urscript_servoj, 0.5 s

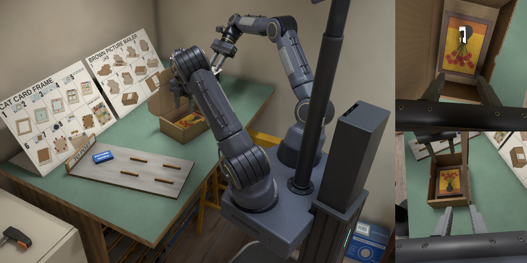R joints 5 44 -23 54 39 94 -113, 584 -249 1079, 0 71 -71, 100 0 0, 30. L joints -23 50 7 73 -24 69 -44, 529 -5 997, 1 -1 -100, -99 -12 -1, 58. Torso joints 540. Base. Camera -393 897 1803, 56 -59 -58, -73 -68 0
servoj([0.0812, 0.7739, -0.3959, 0.9472, 0.6739, 1.6355, -1.9789]) # right
rq_move(184) # right
servoj([-0.3990, 0.8648, 0.1225, 1.2709, -0.4276, 1.1993, -0.7741]) # left
rq_move(120) # left
set_torso([0.540])
set_base([0.000, 0.000, 0.0000])

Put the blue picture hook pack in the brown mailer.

servoj([-0.2322, 0.6599, 0.0338, 1.4720, -0.3859, 1.0997, -0.6740]) # left
set_base([0.000, 0.000, 0.0001])
